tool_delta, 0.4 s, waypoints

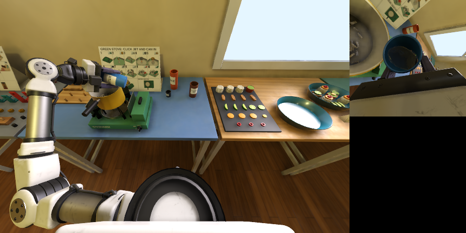R -269 297 472, 60 50 63, 37 -86 34, 55. Base. Head 0 50. Camera 568, 0 77 64, 100 0 0

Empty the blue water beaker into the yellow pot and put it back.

R504501496481491483495 B500500500
